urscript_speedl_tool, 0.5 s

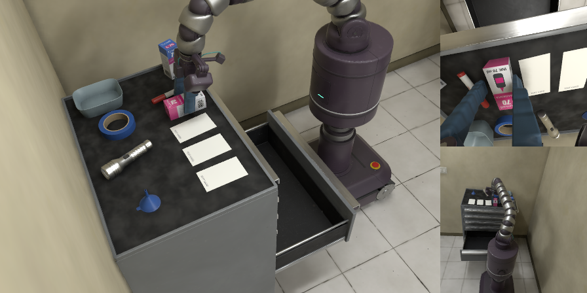R -175 925 1010, -15 99 -7, 42 0 -91, 70. Camera 1910, -6 74 67, 100 8 0

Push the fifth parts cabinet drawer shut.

speedl(in_tool([0.061, 0.033, -0.122, 0.00, 0.00, 0.00]), a=5)
rq_move(101)
